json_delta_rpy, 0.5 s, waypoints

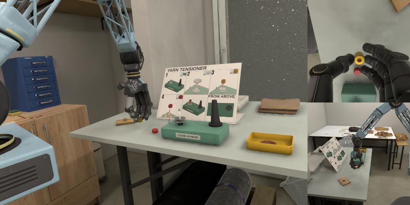R 656 212 73, 1 0 -100, 98 21 1, 20, tips 0 -22 175, 30 17 177, 0 22 178, -30 15 177. Camera 43 -577 321, 66 73 -19, 72 -68 -10

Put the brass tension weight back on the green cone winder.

{"arm": {"position": {"x": 8.5, "y": -43.0, "z": 96.2}, "rotation": {"roll": 0.0, "pitch": 0.1, "yaw": 0.0}, "grip": 0.04, "thumb": {"thumb_x": 0.0, "thumb_y": 4.7, "thumb_z": -1.4}, "index": {"index_x": 0.0, "index_y": -0.1, "index_z": 0.0}, "middle": {"middle_x": 0.0, "middle_y": -7.9, "middle_z": -2.3}, "ring": {"ring_x": 0.0, "ring_y": 0.3, "ring_z": -0.1}}}
